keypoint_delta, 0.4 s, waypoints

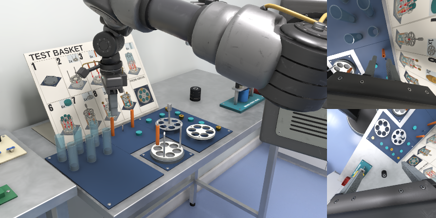R 141 227 1035, 1 100 0, -99 0 -14, 110. L -151 413 897, 0 100 0, -31 0 95, 28. Base. Camera 492, 0 42 91, 100 -1 0

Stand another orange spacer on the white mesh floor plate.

R500500499 L494505503499500501499501501 B500500500
